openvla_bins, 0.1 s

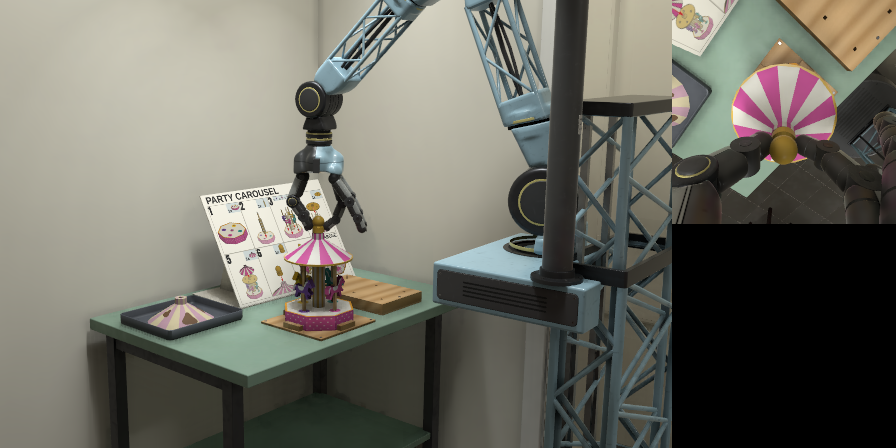R -40 -6 1962, -1 98 20, 100 2 -7, 20, tips 0 -23 175, 30 98 175, 0 20 177, -30 100 174. Camera 618, 1 -98 -19

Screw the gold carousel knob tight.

128 128 128 128 134 129 8 128 128 128 128 128 128 128 128 128 128 128 128
